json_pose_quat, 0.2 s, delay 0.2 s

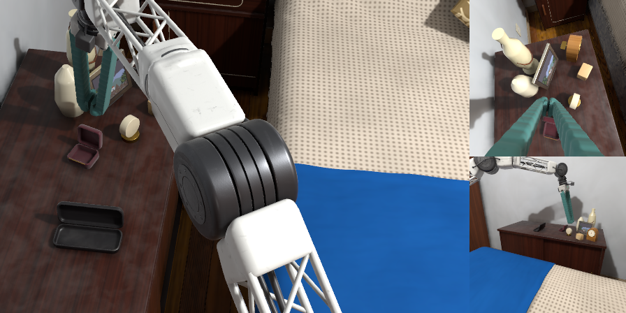R 728 -1043 115, 16 -24 -96, -94 25 -22, 0. Camera 383 8 1154, 1 -67 -75, -99 -8 6
{"arm": {"position": [0.728, -1.043, 0.115], "rotation": [0.007, 0.596, -0.790, 0.147], "gripper": 0.000}}

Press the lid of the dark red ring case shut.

{"arm": {"position": [0.728, -1.044, 0.092]}}
